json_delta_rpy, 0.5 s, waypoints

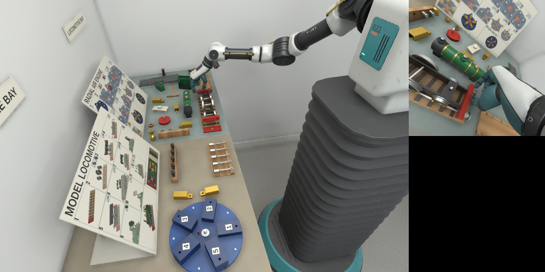R 503 -554 902, 0 1 -100, 100 -1 0, 11, tips 15 28 124, 15 66 125, 6 41 71, -10 40 63, -21 38 57. Base. Camera 558 527 1553, -4 -74 -67, -99 12 -8

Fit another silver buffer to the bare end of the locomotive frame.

{"arm": {"position": {"x": 2.4, "y": 5.3, "z": 53.8}, "rotation": {"roll": 0.2, "pitch": -0.4, "yaw": -0.5}, "thumb": {"thumb_x": 0.0, "thumb_y": 0.1, "thumb_z": 0.0}, "index": {"index_x": -0.1, "index_y": -0.6, "index_z": -0.4}, "middle": {"middle_x": 0.0, "middle_y": 1.0, "middle_z": 2.0}, "ring": {"ring_x": 0.1, "ring_y": 1.0, "ring_z": 2.5}, "little": {"little_x": 0.1, "little_y": 0.5, "little_z": 1.7}}}
